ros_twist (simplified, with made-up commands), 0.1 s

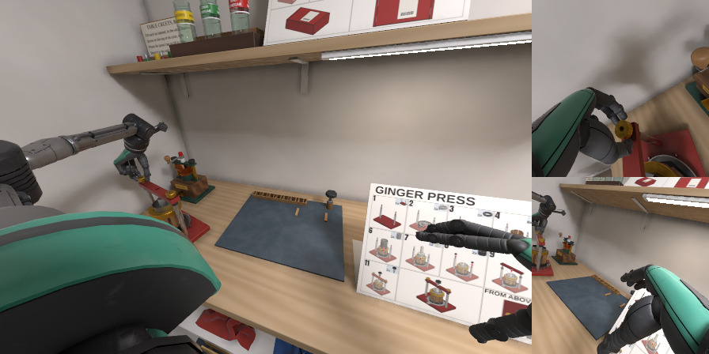R 374 1 272, -4 64 -77, 49 68 54, 96, tips 15 -12 123, 21 106 124, 4 106 125, -13 107 122, -28 104 102. L 161 823 228, 0 1 -100, 49 -87 0, 30, tips 15 -24 124, 23 -70 125, 6 -69 126, -10 -40 65, -22 -39 59. Base. Head 46 26. Camera 98 66 526, 59 64 -48, 71 -70 -5

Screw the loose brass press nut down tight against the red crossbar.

right_twist: {linear: {x: 0.000, y: 0.000, z: 0.000}, angular: {x: 0.00, y: 0.00, z: 0.00}}
right_gripper: {position: 0.096}
right_thumb: {thumb_x: 0.000, thumb_y: 0.000, thumb_z: 0.000}
right_index: {index_x: 0.000, index_y: 0.000, index_z: 0.000}
right_middle: {middle_x: 0.000, middle_y: 0.000, middle_z: 0.000}
right_ring: {ring_x: 0.000, ring_y: 0.000, ring_z: 0.000}
right_little: {little_x: 0.000, little_y: 0.000, little_z: 0.000}
left_twist: {linear: {x: 0.000, y: 0.000, z: 0.000}, angular: {x: -0.02, y: -0.01, z: 1.26}}
left_gripper: {position: 0.024}
left_thumb: {thumb_x: 0.003, thumb_y: -0.014, thumb_z: 0.000}
left_index: {index_x: 0.000, index_y: 0.017, index_z: 0.000}
left_middle: {middle_x: 0.000, middle_y: 0.000, middle_z: 0.000}
left_ring: {ring_x: 0.000, ring_y: 0.000, ring_z: 0.000}
left_little: {little_x: 0.000, little_y: 0.000, little_z: 0.000}
cmd_vel: {linear: {x: 0.000, y: 0.000}, angular: {z: 0.00}}
head: {pan: 0.00, tilt: 0.00}
